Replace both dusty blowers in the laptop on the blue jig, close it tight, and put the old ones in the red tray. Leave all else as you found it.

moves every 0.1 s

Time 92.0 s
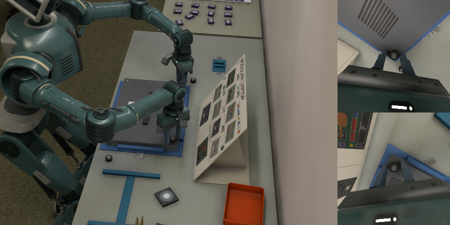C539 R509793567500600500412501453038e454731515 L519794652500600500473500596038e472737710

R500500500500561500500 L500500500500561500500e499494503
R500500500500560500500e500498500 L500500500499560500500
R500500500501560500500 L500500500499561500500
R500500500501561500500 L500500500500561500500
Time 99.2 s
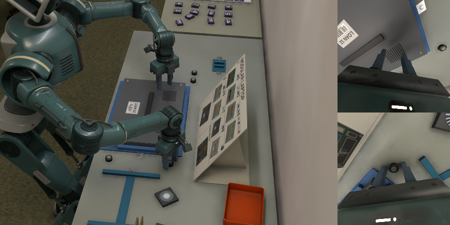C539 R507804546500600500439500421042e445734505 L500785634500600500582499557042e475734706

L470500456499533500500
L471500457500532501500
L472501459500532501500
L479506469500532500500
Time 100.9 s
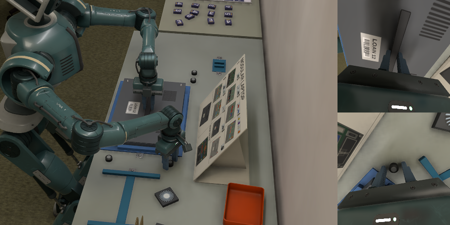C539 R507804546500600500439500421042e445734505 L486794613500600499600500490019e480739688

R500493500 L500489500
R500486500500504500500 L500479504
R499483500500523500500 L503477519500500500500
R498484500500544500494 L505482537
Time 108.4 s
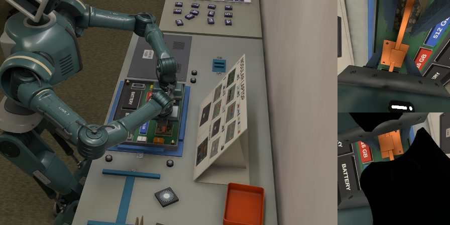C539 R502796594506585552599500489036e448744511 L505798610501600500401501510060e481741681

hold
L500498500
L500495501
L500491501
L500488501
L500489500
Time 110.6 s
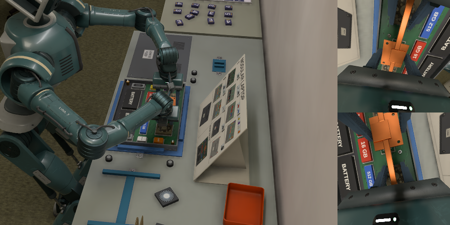C539 R502796594506585552599500489036e448744511 L505787614501600500401501510060e481736685

R500501499 L508494547
R500483501497500500536 L508498550500500500500
R502470510496500500500 L506499550
R502469519494500500500 L504499550500500499500
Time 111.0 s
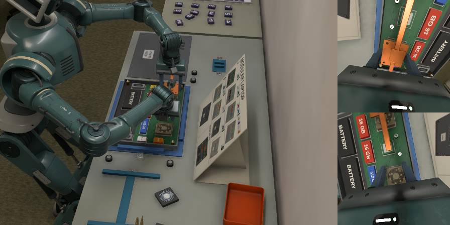C539 R502789595505587548599500489049e450740512 L508785635501600499401501510060e476735704

R504483529489500501500 L505501550
R505495537485500502500 L505501550
R505500543483500502500 L505500551
R505501545483500502500 L504500551
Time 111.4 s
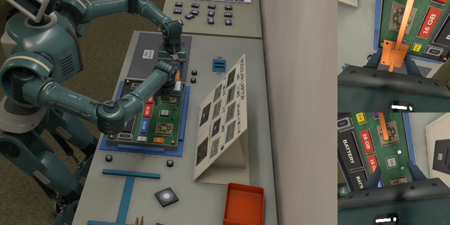C539 R504785610503595530599500489072e462732530 L509786657502600499401502510060e466735720

R505501545483500502500 L504500550
R505502544483500502500 L504500551
R504506538485500501500 L504500551
R502511530488500501500 L504500550
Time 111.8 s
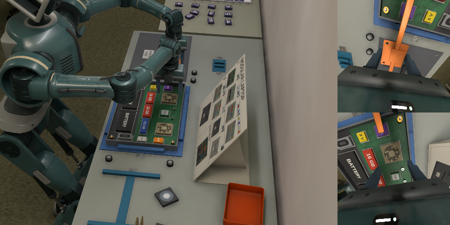C539 R506786629500600506599500489072e468728560 L511786679502600499401502510060e456733731

R502516518 L505500550e476493520
R501519509 L505500550500500500500
R501514502500500499500 L504500549
L503500548
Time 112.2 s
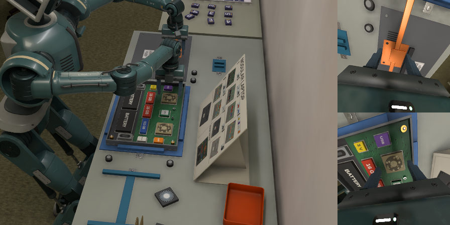C539 R506793634500600500599500489072e467730570 L512786701502600499401502510060e446731739

L503500539
L503500527
L502499513
L500499504
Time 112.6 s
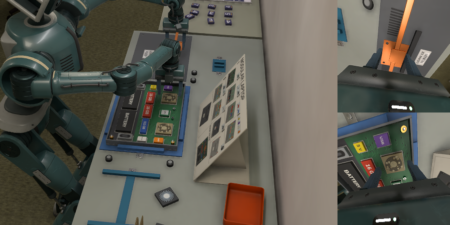C539 R506793634500600500599500489072e467730570 L513786714502600499401502510060e442731741

hold
hold
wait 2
L499499499
hold
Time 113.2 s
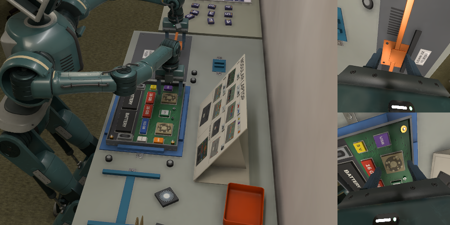C539 R506793634500600500599500489072e467730570 L513786714502600499401502510060e442731741

L499499500
hold
hold
R500505500
R500511499
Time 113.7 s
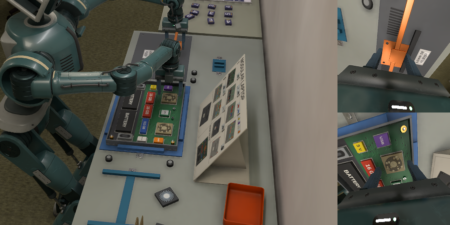C539 R506793634500600500599500489072e467730570 L512786714502600499401502510060e442731741

R499513500500500501500
R500512500
R500507500
R500503500
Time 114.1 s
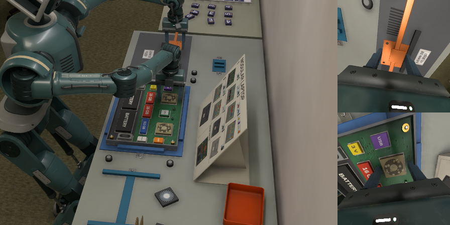C539 R506798634500600500599500489072e467733570 L512786714502600499401502510060e442731741

hold
hold
R500500499500500500483
hold
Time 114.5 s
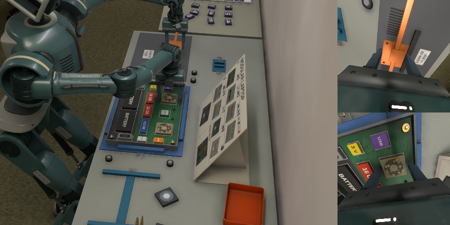C539 R506798634500600500599500489070e467733570 L512786714502600499401502510060e442731741

R500500500
hold
hold
hold
hold
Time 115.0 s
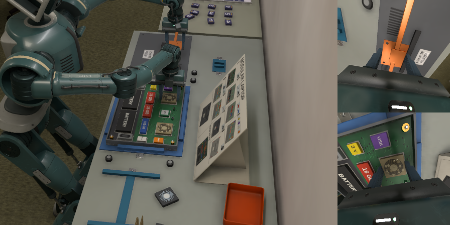C539 R506798633500600500599500489058e467733570 L512786714502600499401502510060e442731741

R500489500
R500478497
R500470485500501500500
R499470471500501500500
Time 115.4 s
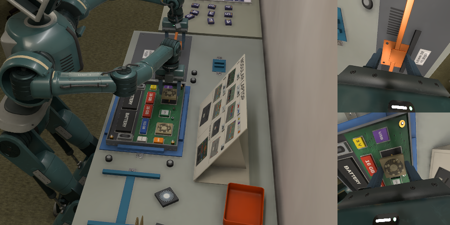C539 R506789629500600500599500488058e468729567 L512786714502600499401502510060e442731741

R500480457500501499500
R499493450
R499499447499501500500
R499500446499501499500
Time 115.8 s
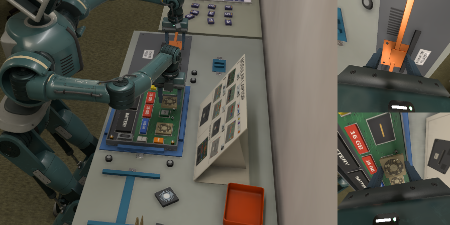C539 R506785608501600500599499487058e467725546 L512786714502600499401502510060e442731741

R499500446
R500500445500501499500
R500500447
R499500447499501499500
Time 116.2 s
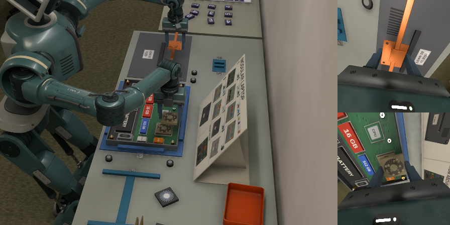C539 R506785585503600500599497486058e461725527 L512786714502600499401502510060e442731741

R499500446
R499500446
R500500446500501499500
R499500447e476497471
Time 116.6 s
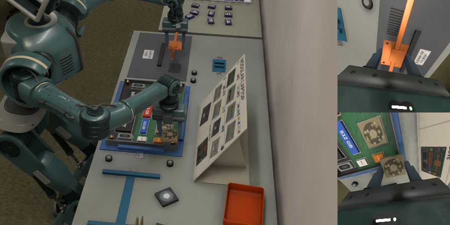C539 R506785561505600499599495485058e451725511 L512786714502600499401502510060e442731741

R499500446499501499500
R499500446499501499500
R499500446499501499500
R501500446
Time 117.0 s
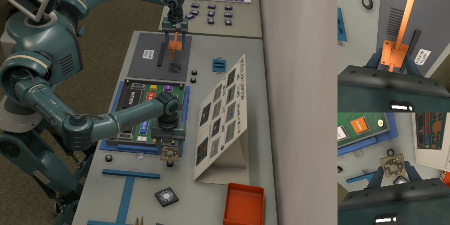C539 R506785538506600498599494484058e441724500 L512786714502600499401502510060e442730741

R506500447500501499500
R512500450
R523500456499501499500
R534500463
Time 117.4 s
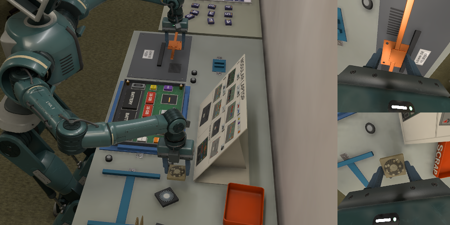C539 R514785518507600499598493483058e437725497 L512786714502600499401502510060e442730741

R541500471499501500500
R543500477
R536502484
R526505490499501499500
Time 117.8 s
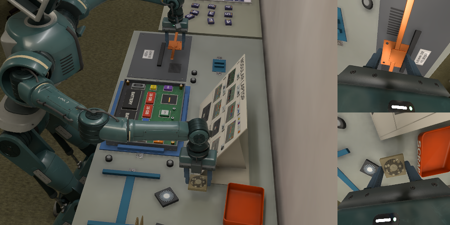C539 R530786508506600498598494482058e450727510 L512786714502600499401502510060e442730741

R515504495
hold
R501500500
hold
hold
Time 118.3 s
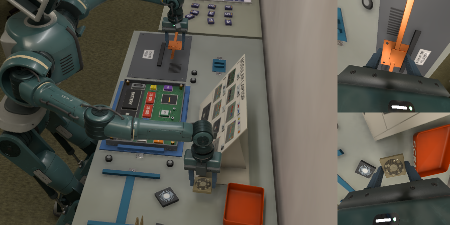C539 R533787507507600497598493481058e454728515 L512786714502600499401502510060e442730741

B505497500
B517490500
B532482500
B543477500
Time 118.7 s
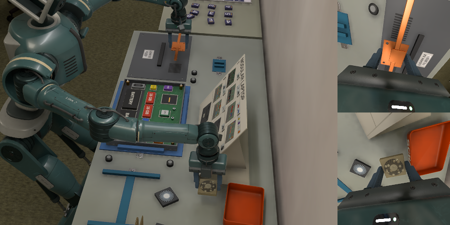C539 R538786503507600497598492481058e460728510 L518786709502600499401502510060e448730737

B548474500
B546475501
B541477501
B530484500
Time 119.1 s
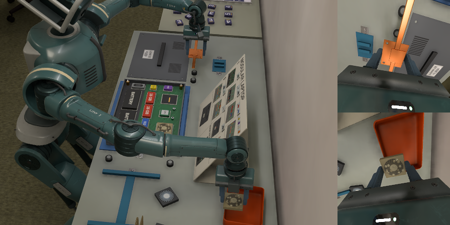C539 R557787490507600498598493481058e479728497 L537786696501600499401502510060e466730723

B515492500
hold
hold
hold
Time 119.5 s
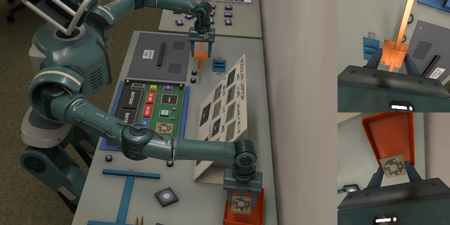C539 R561787488507600497598493481058e482728495 L540786694502600499401502510060e469730721

hold
hold
hold
R505500509
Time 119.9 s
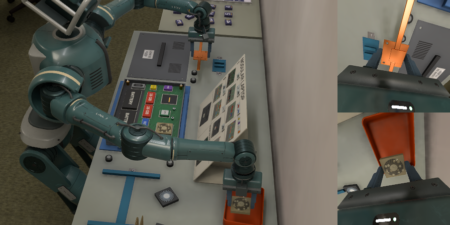C539 R561787487507600497598493481058e482728495 L540786694502600499401502510060e469730721

R511500519
R514499524
R513499521
R508500512
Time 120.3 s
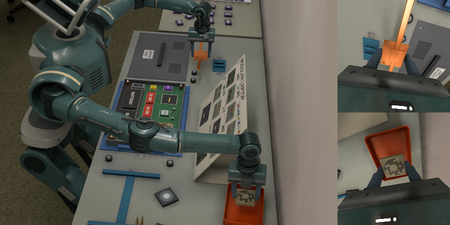C539 R566787496507600497598493481058e487728503 L540786694502600499401502510060e469730721

R502500504501500500500
hold
hold
R499502492499500499500
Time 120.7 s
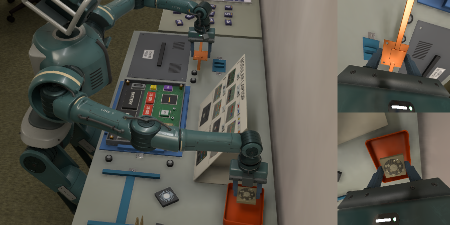C539 R566787497507600498598493481058e488728504 L540786693502600499401502510060e469730721

R497505483
R495510477499501499500
R495513478499501499500
R497518486
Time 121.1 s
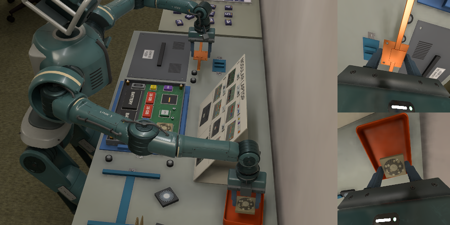C539 R565790489508600497598491480058e486730501 L540786693502600499401502510060e469730721

R499521494
R500520500
R500517501
R500514500500500499500
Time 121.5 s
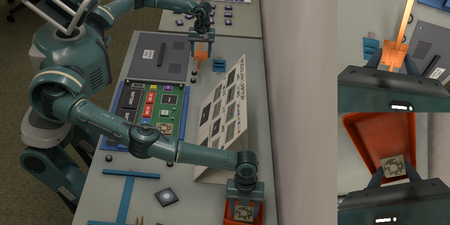C539 R564799488508600496598491481058e486734502 L540786694502600499401502510060e469730721

R500509500
R500505499
R500502500
hold
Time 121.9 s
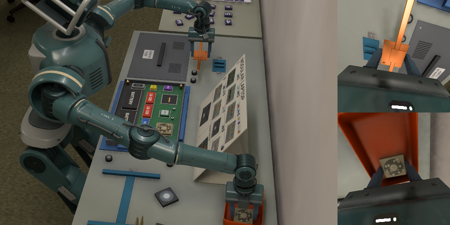C539 R564801488509600497598490481058e486735503 L540786694502600499401502510060e469730721

hold
R500501500500500500510
R500500500500500500509
hold
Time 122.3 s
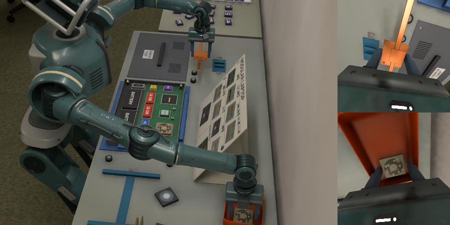C539 R564801488509600497598491480067e486735502 L540786693502600499401502510060e469730721

R500497499
R500488499
R498478500500499500514
R489469503500491500500
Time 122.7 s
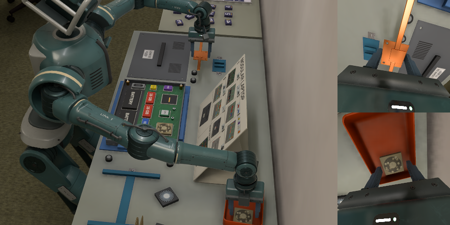C539 R564796488509600497598491481071e485733500 L540786694502600499401502510060e469730721

R479465506500483501500
R466474509500478502500
R454487513500476503500
R447497514500476504500
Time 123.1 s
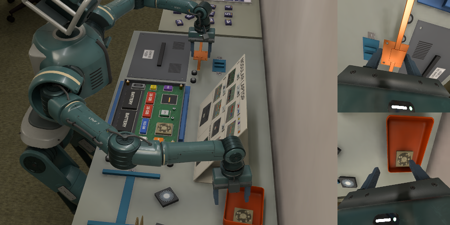C539 R551786491508600499599493511081e472727483 L540786694502600499401502510060e469730721

R445499513500476504500
R446500510500475504500
R445500506500475505500
R447501496500476504500
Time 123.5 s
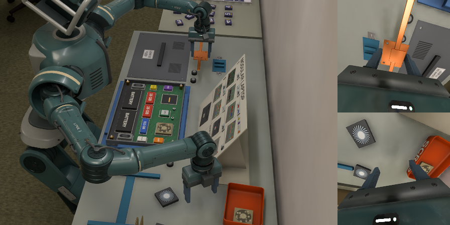C539 R527785495502600500589498545081e455726471 L540786694502600499401502510060e469730721

R451501483500476503500
R456501470500475502500
R463501462500476501500
R469509460500476500500
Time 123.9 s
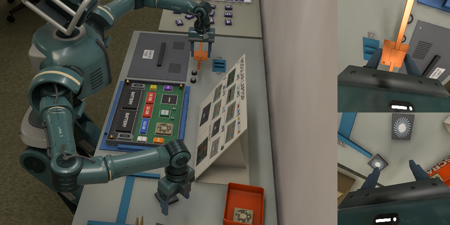C539 R508785484500600500568500573081e436726463 L540786693502600499401502510060e469730721

R474520464500476500500
R483526476500476501500
R492526489500477501500
R498518497500484500500
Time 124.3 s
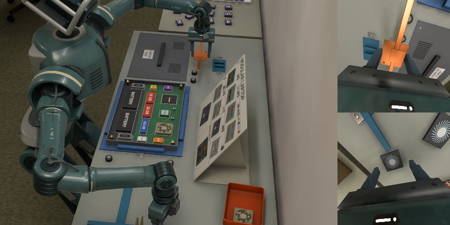C539 R501795473500600500538500592081e428728462 L540786693502600499401502510060e469730721

R500507499500493500500
hold
hold
R500505500
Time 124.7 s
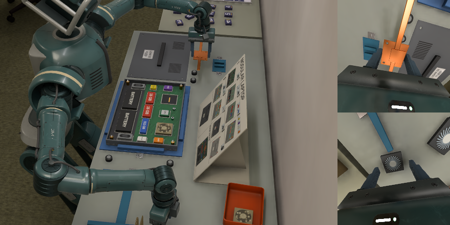C539 R501797473500600500532500595081e428728462 L540786694502600499401502510060e469730721

R499510500
R498513499
R498511499499500500474
R499507500
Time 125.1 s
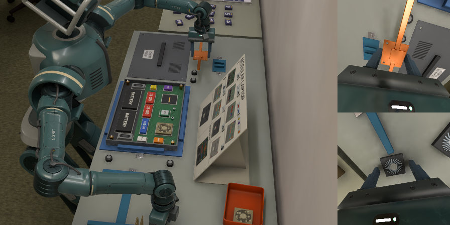C539 R500802472500600500532501595078e428729462 L540786693502600499401502510060e469730721

R500503501
hold
hold
hold
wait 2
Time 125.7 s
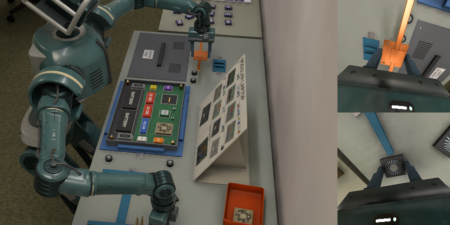C539 R500802473500600499532501595058e428729462 L540786694502600499401502510060e469730721

R500489500
R500476502
R500464512
R501461524500499500500e501491499
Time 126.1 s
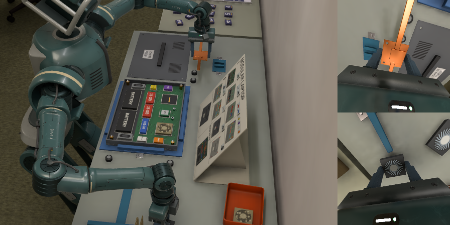C539 R500793475500600499532501595058e427728462 L540786693502600499401502510060e469730721

R502471538500498500500e508493500
R503487549500498500500e516497501
R503497554500498501500e523500503
R503499555501498501500e526499504
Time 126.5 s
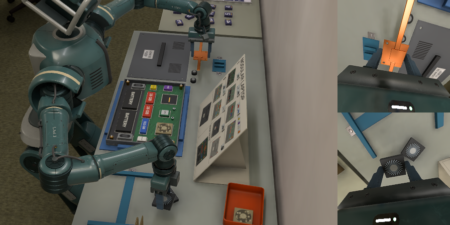C539 R501785494500600499530501596058e433726463 L540786694502600499401502510060e469730721

R503500556501498500500e530499507
R503501556501498500500e534500509
R503501555500498500500e536500512
R503500555500498500500e540500516
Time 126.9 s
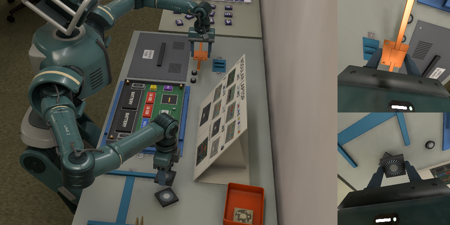C539 R502786518500600499527501596058e448726467 L540786693502600499401502510060e469730721

R503500556500498500500e542500520
R503500555501498500500e542500523
R503500556501498500500e542500528
R503500555501498500500
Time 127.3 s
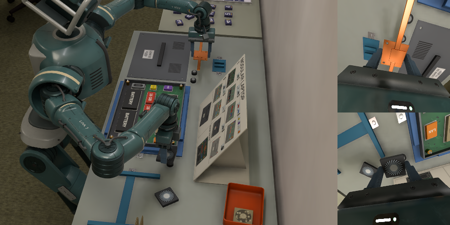C539 R503785542500600499524501597058e466726478 L540786693502600499401502510060e469730721

R503501555500498500500
R503501555500498500500
R503500555500498500500
R503499556501498500500
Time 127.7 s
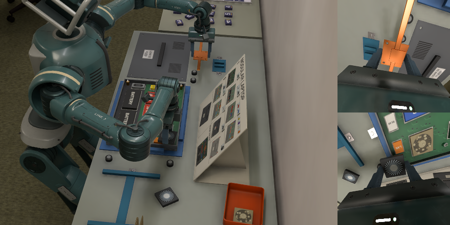C539 R504786566499600498521502598058e483727495 L540786693502600499401502510060e469730721

R503500555501498499500
R503500555500498499500e524498549
R503500555500498500500
R503500555501498500500
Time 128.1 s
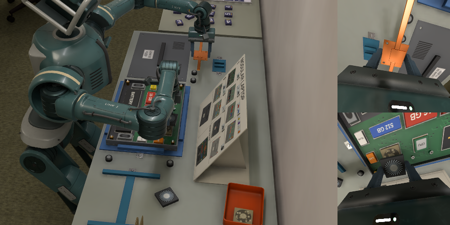C539 R505786590500600498518502598058e493727517 L540786694502600499401502510060e469730721

R503500556501498500500
R503500555500498499500
R503500555500498499500
R503501554501498500500
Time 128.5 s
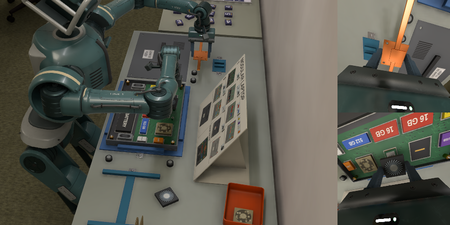C539 R506786614500600498515502599058e496727541 L540786694502600499401502510060e469730721

R503506552501498500500
R503513547500498499500
R502520531500498499500
R502523513501498499500
